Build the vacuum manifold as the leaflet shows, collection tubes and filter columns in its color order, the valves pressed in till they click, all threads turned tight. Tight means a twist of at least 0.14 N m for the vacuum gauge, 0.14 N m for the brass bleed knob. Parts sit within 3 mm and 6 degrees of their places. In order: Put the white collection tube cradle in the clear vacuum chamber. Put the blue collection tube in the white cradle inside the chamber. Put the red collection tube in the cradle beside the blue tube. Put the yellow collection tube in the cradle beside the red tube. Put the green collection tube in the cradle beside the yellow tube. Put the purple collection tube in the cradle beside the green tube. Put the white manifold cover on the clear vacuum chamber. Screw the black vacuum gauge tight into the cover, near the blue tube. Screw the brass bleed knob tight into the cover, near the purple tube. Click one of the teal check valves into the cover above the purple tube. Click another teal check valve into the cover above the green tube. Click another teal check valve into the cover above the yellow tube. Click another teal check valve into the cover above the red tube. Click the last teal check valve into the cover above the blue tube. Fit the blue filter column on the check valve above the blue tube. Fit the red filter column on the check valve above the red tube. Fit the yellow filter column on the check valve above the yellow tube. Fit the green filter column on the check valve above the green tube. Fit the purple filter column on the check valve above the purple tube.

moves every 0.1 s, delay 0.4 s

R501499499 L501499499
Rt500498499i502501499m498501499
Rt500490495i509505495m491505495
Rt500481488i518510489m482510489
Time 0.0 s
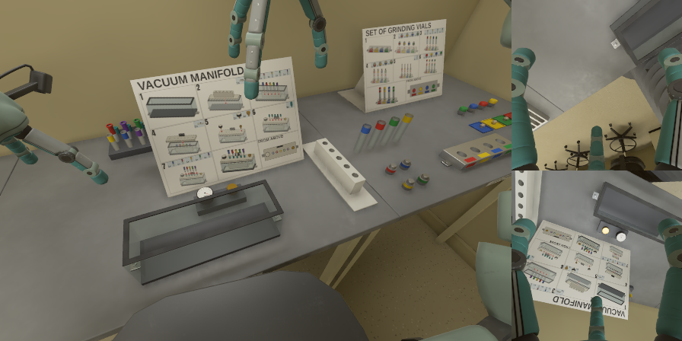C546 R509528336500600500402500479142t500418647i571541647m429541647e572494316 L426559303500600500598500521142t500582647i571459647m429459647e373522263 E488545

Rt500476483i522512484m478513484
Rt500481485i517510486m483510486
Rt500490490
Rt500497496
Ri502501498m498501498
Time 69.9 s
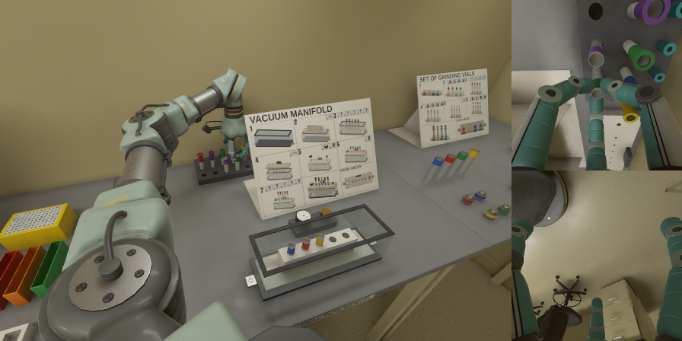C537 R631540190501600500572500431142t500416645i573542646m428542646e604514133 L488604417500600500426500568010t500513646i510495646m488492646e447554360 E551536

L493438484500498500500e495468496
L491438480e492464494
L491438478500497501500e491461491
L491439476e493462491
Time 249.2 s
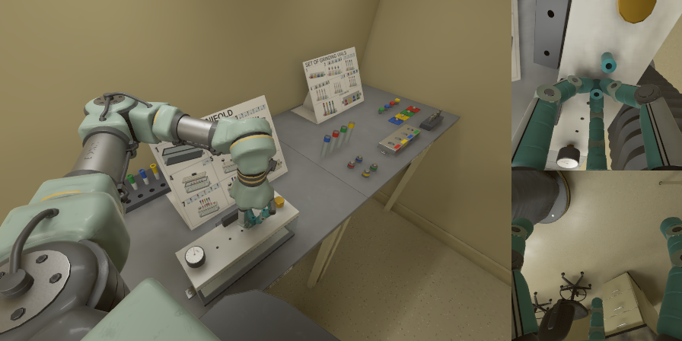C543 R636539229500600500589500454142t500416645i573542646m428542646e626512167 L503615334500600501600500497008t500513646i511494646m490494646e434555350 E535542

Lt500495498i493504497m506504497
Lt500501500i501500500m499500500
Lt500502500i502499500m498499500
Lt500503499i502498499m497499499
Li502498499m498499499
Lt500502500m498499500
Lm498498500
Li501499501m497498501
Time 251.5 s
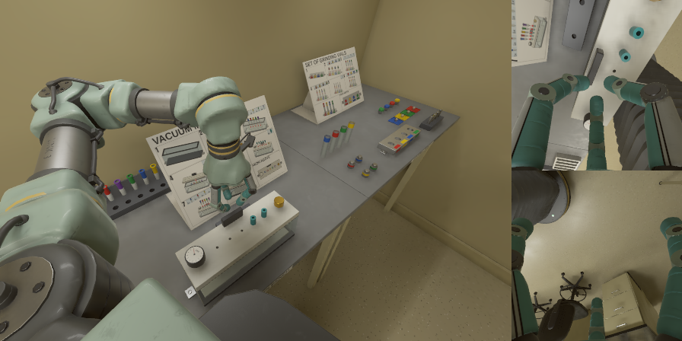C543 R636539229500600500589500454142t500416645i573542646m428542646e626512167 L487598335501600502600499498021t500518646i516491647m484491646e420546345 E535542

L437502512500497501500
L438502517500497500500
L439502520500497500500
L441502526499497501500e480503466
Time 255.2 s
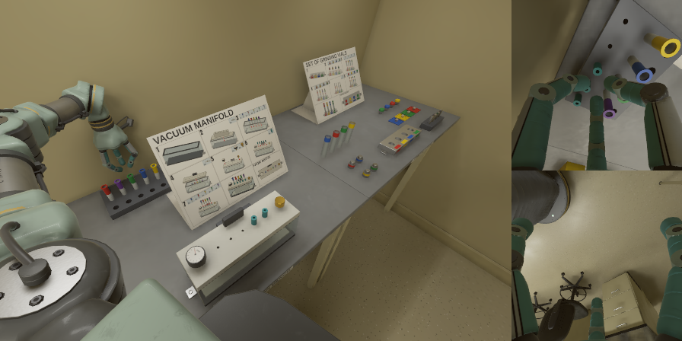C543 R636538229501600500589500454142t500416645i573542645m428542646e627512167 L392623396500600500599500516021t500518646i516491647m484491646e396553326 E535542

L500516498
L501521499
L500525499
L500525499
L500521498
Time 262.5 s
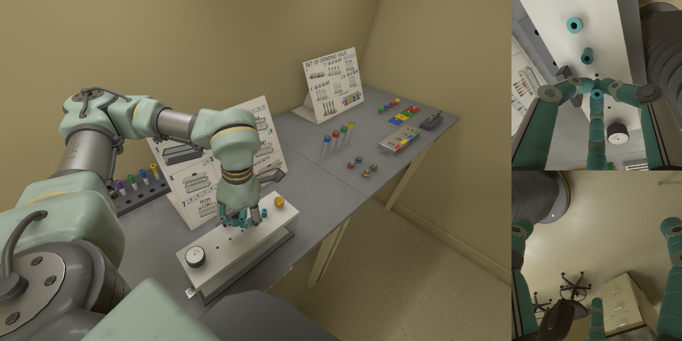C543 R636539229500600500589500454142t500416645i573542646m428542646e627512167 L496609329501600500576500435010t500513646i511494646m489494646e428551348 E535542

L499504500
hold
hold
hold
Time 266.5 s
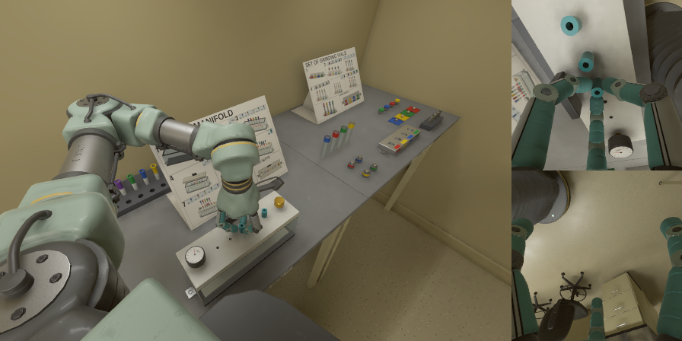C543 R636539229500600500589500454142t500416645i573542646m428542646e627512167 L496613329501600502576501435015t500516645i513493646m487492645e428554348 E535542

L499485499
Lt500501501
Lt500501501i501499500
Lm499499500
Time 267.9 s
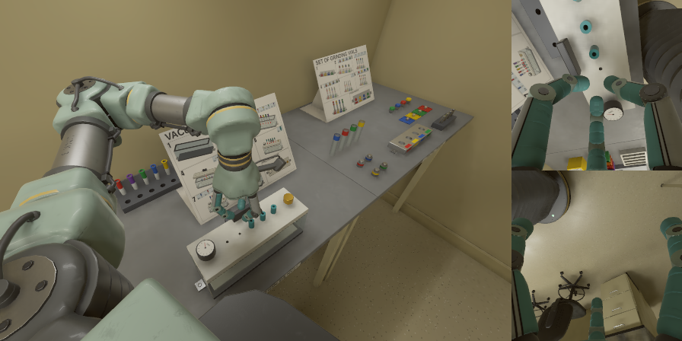C543 R635539228500600500589500454142t500416645i573542646m428542646e624512164 L494600327499600500576501435021t500518647i516491646m484491646e426547346 E535542

hold
hold
hold
hold
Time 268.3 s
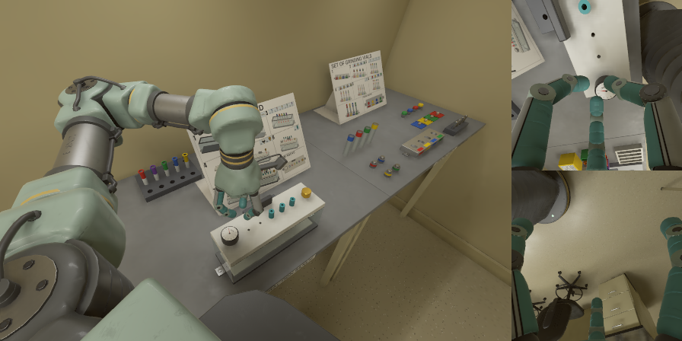C543 R637539230501600500589500454142t500416645i573542646m428542646e628512168 L496600330500600500576500435021t500518647i516491646m484491646e430547350 E535542

hold
hold
hold
hold
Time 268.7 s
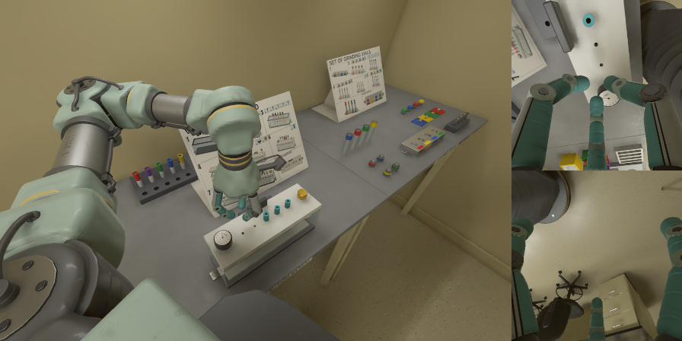C543 R636539228500600500589500454142t500416645i573542646m428542646e626512166 L495599328500600500576500435021t500518647i516491646m484491646e428547348 E535542

L486501502500498500500
R497498497 L471503505500495500500
L455507511500492500500
L446509515500490500500
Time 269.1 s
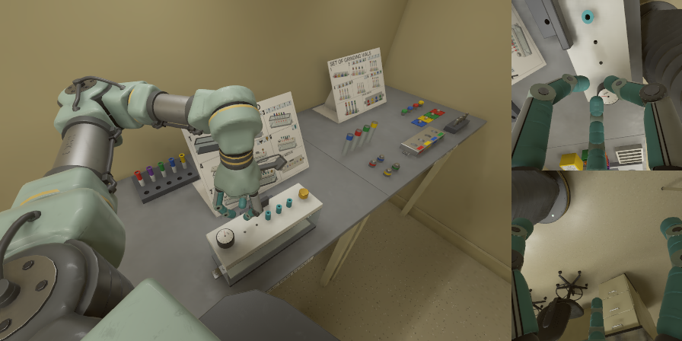C543 R637539229500600500589500454142t500416645i573542646m428542646e627512167 L496600329500600500576500435021t500518647i516491646m484491646e429547348 E535542

L441510520500489500500
L441511522500489500500
L442511525501489500500
L443511526501488500500
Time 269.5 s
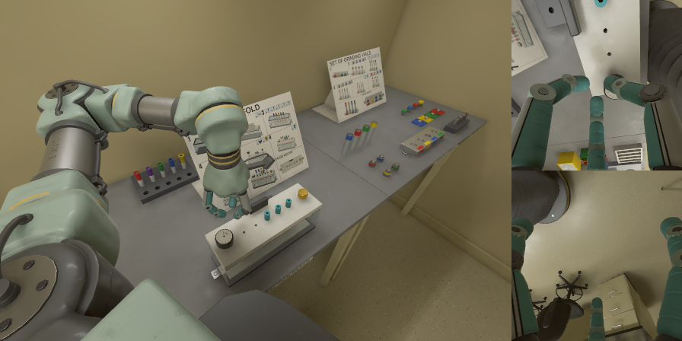C543 R636539229500600500589500454142t500416645i573542646m428542646e626512167 L488601331499600500579500439021t500518647i516491646m484491646e419548344 E535542

L444511529500488500500
L446511531500488500500
L447511534500488501500
L449511536501488501500
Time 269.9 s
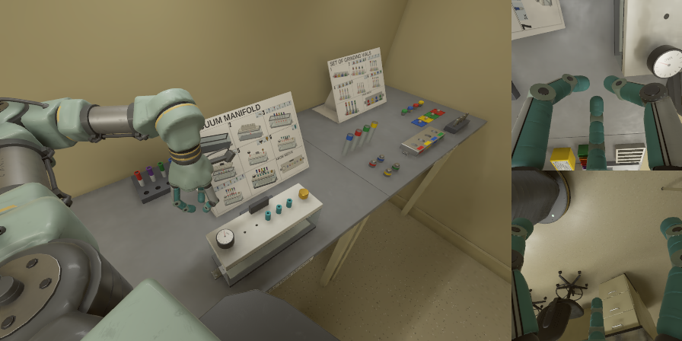C543 R636539229500600500589500454142t500416645i573542646m428542646e627512167 L468605339500600500587500450021t500518647i516491646m484491646e398549329 E535542

L451511539501488501500
L453511540501488500500
L455511542501488500500e499503501
L457511544501488500500
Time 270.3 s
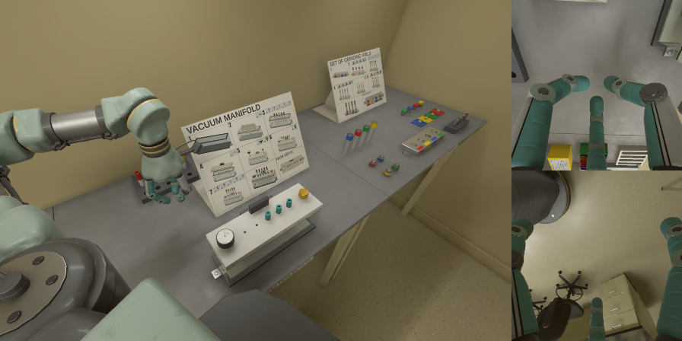C543 R637539229500600500589500454142t500416645i573542646m428542646e627512167 L446610352500600499594500466021t500518647i516491646m484491646e386549314 E535542

L460510547501488500500
L462510549501488500500
L464510551501488501500
L467511552501488501500
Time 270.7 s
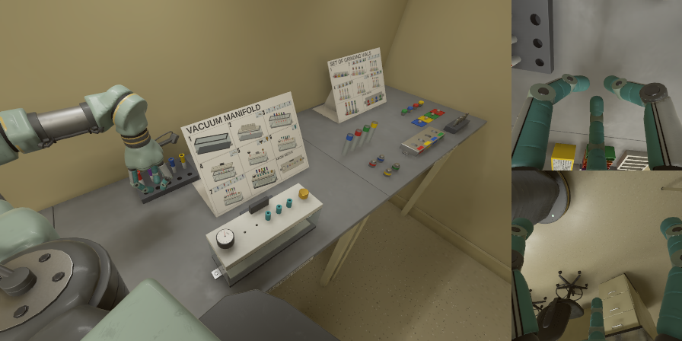C543 R637539229500600500589500454142t500416645i573542646m428542646e627512167 L432614365500600499598500478021t500518647i516491646m484491646e385549312 E535542

L470510553501489501500e531505537
L473509552501489500500e537506541
L478507545501491500500e539505538
L484505535501493501500e537506532
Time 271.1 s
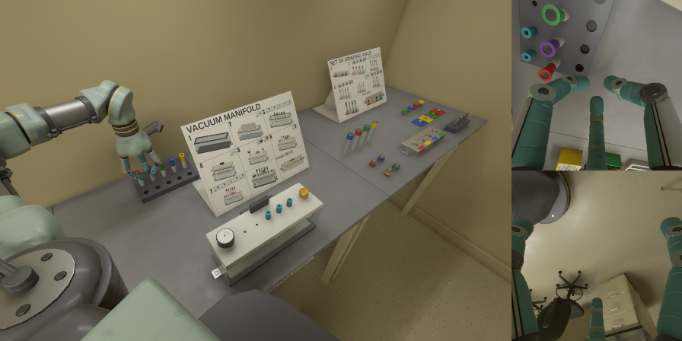C543 R637538229501600500589500454142t500416645i573542646m428542646e627512167 L418618382501600500600499493021t500518647i516491646m484491646e389550318 E535542

L491502520
hold
L499498501
hold
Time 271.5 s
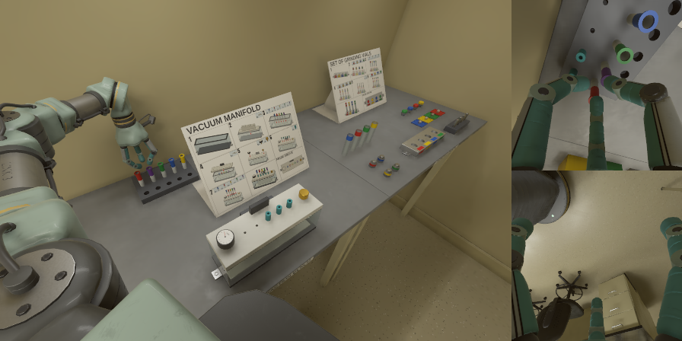C543 R637539229501600500589500454142t500416645i573542646m428542646e627512167 L407623401501600499600499507021t500518647i516491646m484491646e401553331 E535542

hold
hold
hold
hold
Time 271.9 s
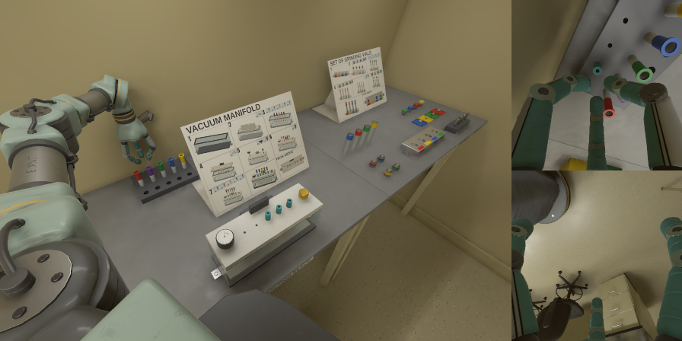C543 R636539229501600500589500454142t500416645i573542646m428542646e627512167 L405623406500600500600500510021t500518647i516491646m484491646e407554336 E535542

L501498498
L502498497
hold
hold
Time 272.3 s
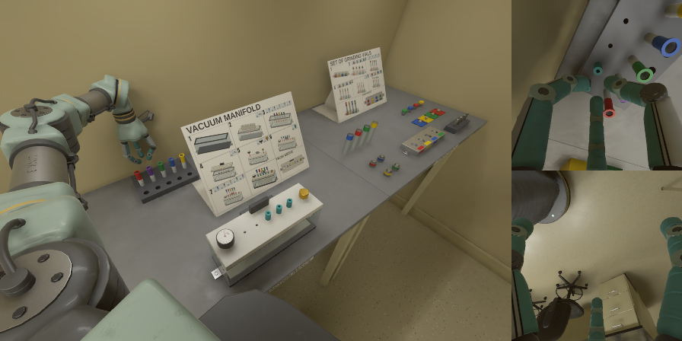C543 R636539229501600500589500454142t500416645i573542646m428542646e627512167 L405623406500600500600500510021t500518647i516491646m484491646e407554336 E535542

hold
L500503499
L500508499
L500516499
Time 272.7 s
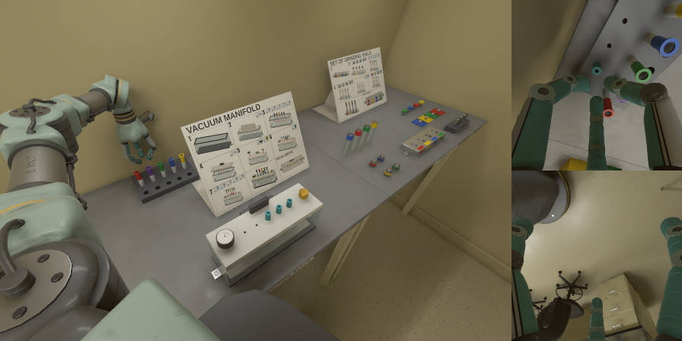C543 R636539229501600500589500454142t500416645i573542646m428542646e627512167 L405623406500600500600500510021t500518647i516491646m484491646e407554336 E535542

L500522499
L500525498
L500525498500500499500
L500521498
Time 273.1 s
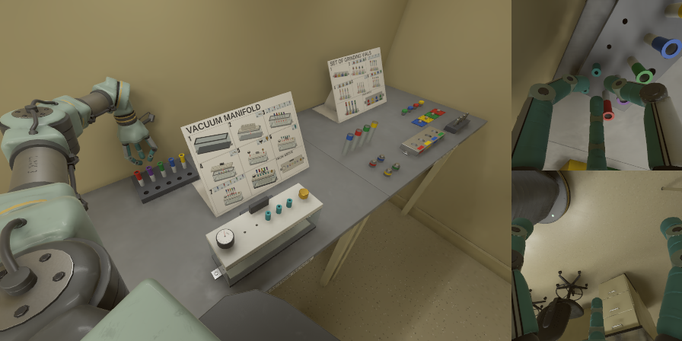C543 R636539229501600500589500454142t500416645i573542646m428542646e627512167 L405625406500600500600500510021t500518647i516491646m484491646e407554336 E535542

L500515499
L500508499
hold
hold
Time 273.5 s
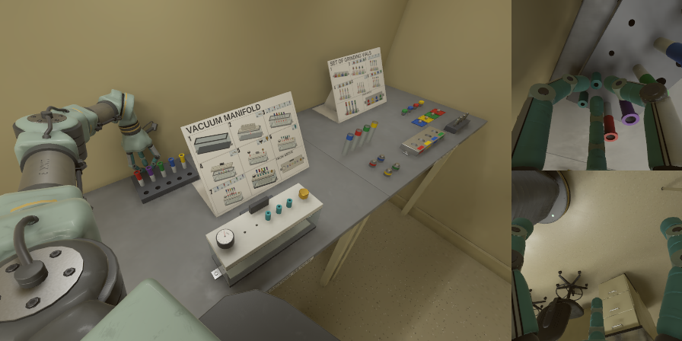C543 R636539229501600500589500454142t500416645i573542646m428542646e627512167 L405634406500600500600500510021t500518647i516491646m484491646e409558337 E535542

Lt500496500i497502500m503502500
Lt500495500i496502500m504502500
Lt500495500i496502500
Lt500495500i496503500m504502500
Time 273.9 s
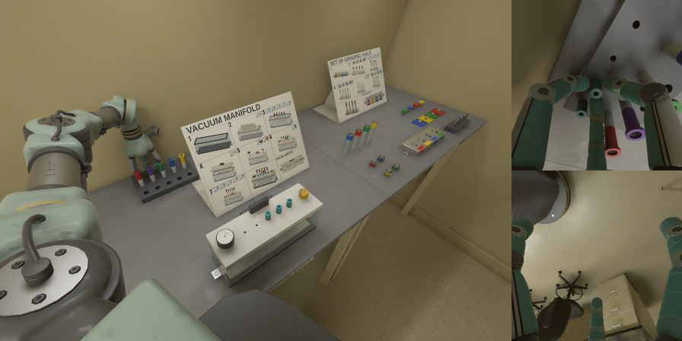C543 R636539229501600500589500454142t500416645i573542646m428542646e627512167 L405638406501600500600499510021t500518647i516491646m484491646e411560338 E535542

Lt500497500i496503500m504503500
L500498498t500498499i497502499m503502499
Lt500494496i492505495m508505495
Lt500490494i487507492m512507492
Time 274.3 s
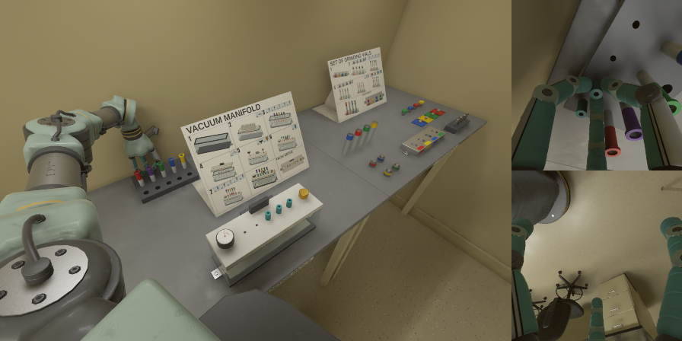C543 R636539229501600500589500454142t500416645i573542646m428542646e627512167 L405638406501600500600499510013t500514647i513492647m487492647e411560338 E535542

Lt500489494i487508491m513507492
Li487507492
hold
hold
L500484498i487506493
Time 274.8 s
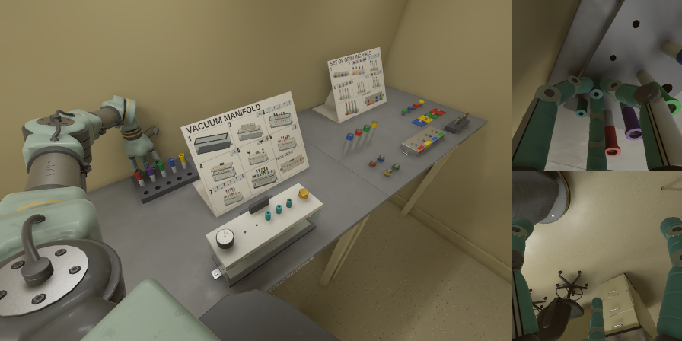C543 R636539229501600500589500454142t500416645i573542646m428542646e627512167 L405638406501600500600499510010t500513646i512493646m488493646e410560338 E535542

L501468496
L505451490500501500500
L510445481500503500500
L517449468500507500500
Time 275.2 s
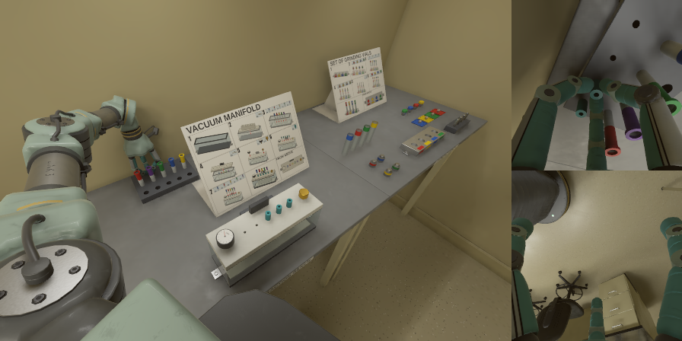C543 R636539229501600500589500454142t500416645i573542646m428542646e627512167 L405638406501600500600499510010t500512646i511494646m489493646e410560338 E535542

L523459457500509500500
L529473448500511500500
L532484444500511500500
L534491441499512500500
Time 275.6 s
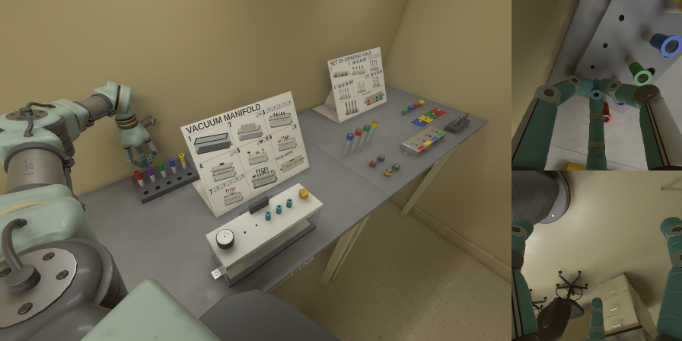C543 R636539229501600500589500454142t500416645i573542646m428542646e627512167 L407624403500600500600500508010t500512646i511494646m489493646e404554333 E535542

L535495441499513500500
L539496443499513499500
L543496446499513499500i487506493m511508493
L548496450499513499500
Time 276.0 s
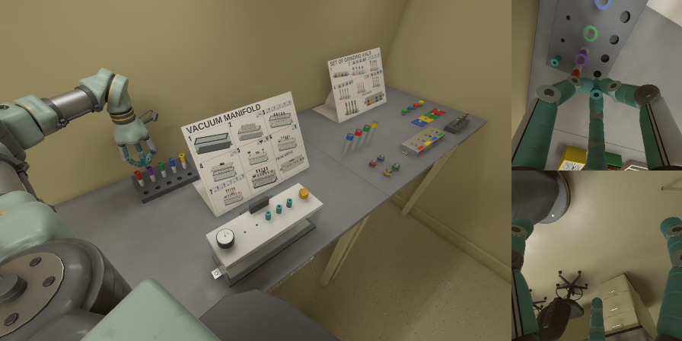C543 R637539229501600500589500454142t500416645i573542646m428542646e627512167 L416613387500600501600500496009t500512646i511494646m489493646e391550321 E535542

L551496454499514500500
L555497458498514500500
L558497462499514499500
L560497466499514499500
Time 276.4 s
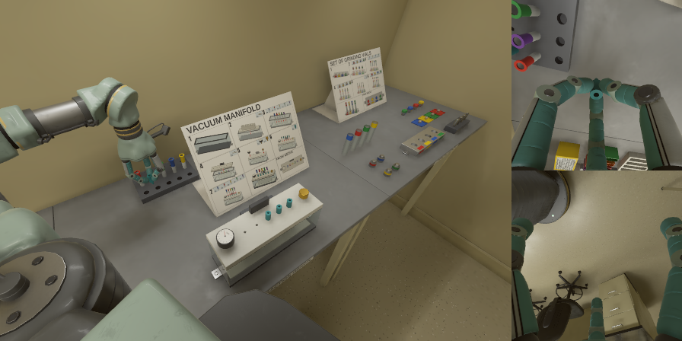C543 R637539229501600500589500454142t500416645i573542646m428542646e627512167 L429611367500600501598500481009t500512646i511494646m489493646e385550312 E535542

L560496469499513499500
Re500499501 L562496472499513500500e540499545
L563496474499513500500
L564495477500513500500
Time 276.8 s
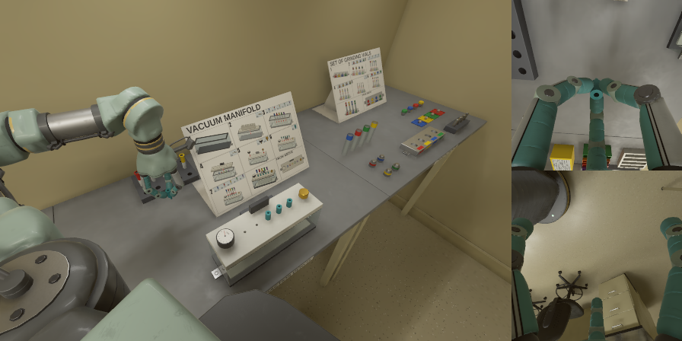C543 R637539229501600500589500454142t500416645i573542646m428542646e627512167 L448610352500600501593500464009t500512646i511493646m488493646e388550316 E535542

L564495478500513499500
L564496480500513499500
L563496482499513499500
L555497486499511500500
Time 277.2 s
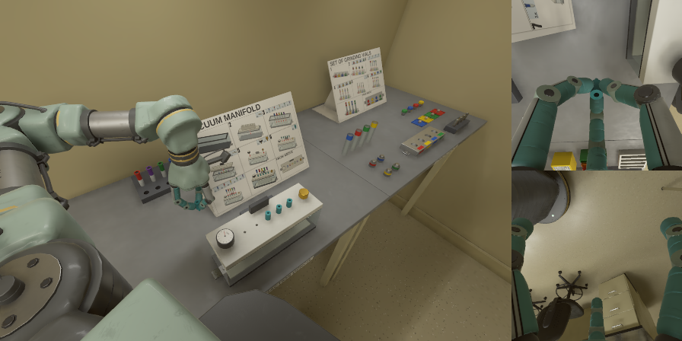C543 R637539229501600500589500454142t500416645i573542646m428542646e627512167 L470609342500600500586500449009t500512646i511493646m488493646e401550331 E535542

L544497489500508499500
L526498493500505499500
hold
hold
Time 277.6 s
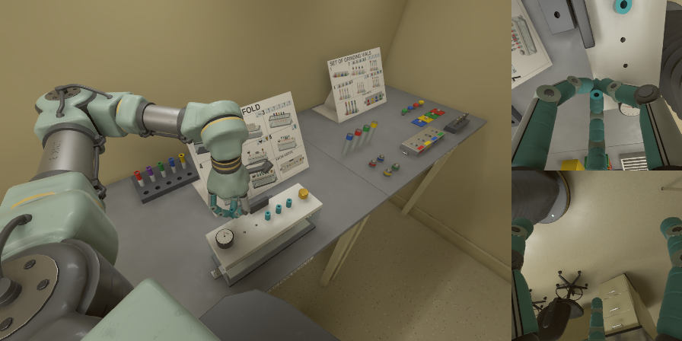C543 R636539229501600500589500454142t500416645i573542646m428542646e627512167 L493608335500600500577500436009t500512646i511493646m488493646e423549346 E535542

hold
hold
hold
hold
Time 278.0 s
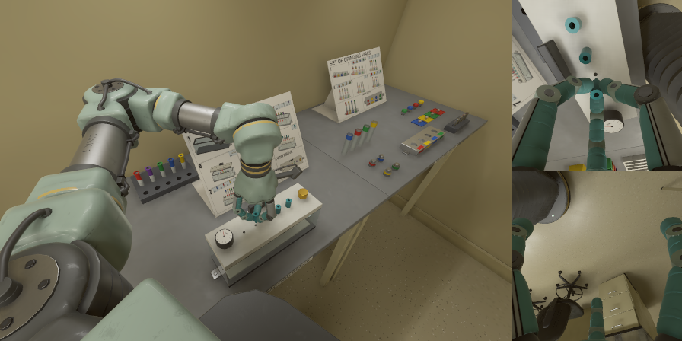C543 R636539229500600500589500454142t500416645i573542646m428542646e626512167 L505608332500600500572500430009t500512646i511493646m488493646e437549351 E535542

hold
hold
L498499500
L497499500
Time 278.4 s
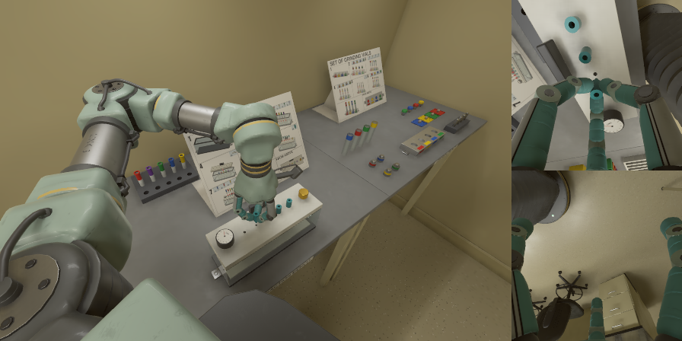C543 R636539229500600500589500454142t500416645i573542646m428542646e627512167 L505608332500600500572499430009t500512646i511493646m488493646e437549351 E535542

hold
hold
hold
L500503500500500501500t500491496i487505493m512508493
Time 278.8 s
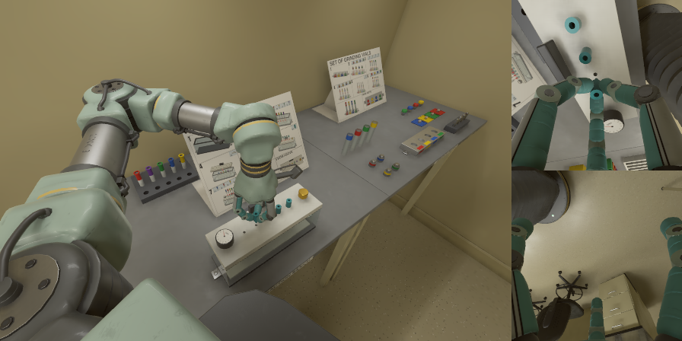C543 R636539229500600500589500454142t500416645i573542646m428542646e626512167 L505608332500600500572499430009t500512646i511493646m488493646e437549351 E535542

L501507500
L501510500
L500509500
L499507500
L499506500
